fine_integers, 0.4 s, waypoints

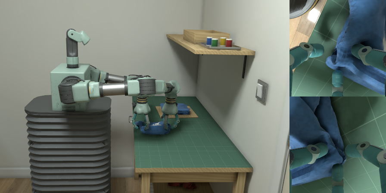R 567 -13 35, -3 0 -100, 49 -87 -1, 28, tips 0 -24 144, 18 10 144, -18 11 143. L 415 -10 35, 3 0 -100, 51 86 1, 45, tips 0 30 147, 27 -15 147, -26 -15 146. Base. Camera 301 -1573 672, 7 96 -28, 100 -7 3
56737,-1321,3493,-30334,-7907,473,2842,0,-2443,14432,1829,1041,14356,-1831,1061,14326,41491,-989,3479,8191,29983,78,4503,0,3041,14680,2651,-1532,14673,-2638,-1536,14640,0,0,0

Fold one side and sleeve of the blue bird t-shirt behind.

56799,-1293,3665,-30342,-7915,479,3175,0,-2537,14550,2000,1150,14523,-1963,1112,14507,41374,-997,3670,8247,30031,57,4493,0,3055,14690,2704,-1546,14631,-2600,-1527,14630,20,62,-4
